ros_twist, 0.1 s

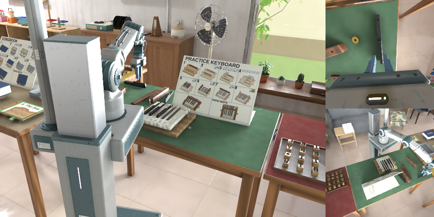R 757 52 853, -1 0 -100, 95 -31 -1, 22. Base. Camera -880 -396 1431, 89 16 -43, 18 -98 2

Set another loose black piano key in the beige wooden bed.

twist: {linear: {x: 0.000, y: 0.000, z: 0.000}, angular: {x: 0.00, y: 0.00, z: 0.00}}
gripper: {position: 0.022}
cmd_vel: {linear: {x: 0.000, y: 0.000}, angular: {z: 0.00}}
